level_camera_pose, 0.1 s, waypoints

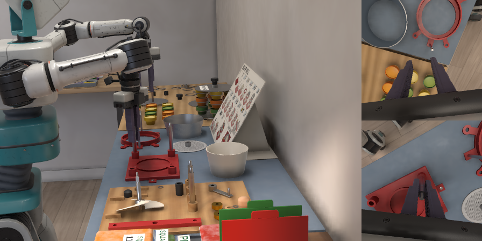R -181 487 1633, 0 100 0, 55 0 83, 13. L -161 393 1993, 0 100 0, -89 0 -45, 40. Base. Camera 571, -1 26 97, 100 4 0
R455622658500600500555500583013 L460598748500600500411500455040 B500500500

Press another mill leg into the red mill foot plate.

R455622658500600500555500583000
